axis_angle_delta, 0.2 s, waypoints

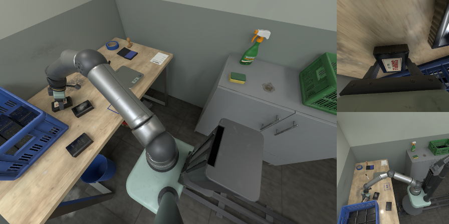R 755 16 20, 29 42 -86, -83 56 0, 73. Base. Camera -37 90 615, 23 -46 -86, -90 -45 0

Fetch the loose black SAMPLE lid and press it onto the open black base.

position: 0.0 0.0 -0.1; rotation: -0.85 0.42 -0.31 0.1; gripper: 6.9
base: 0.0 0.0 0.0
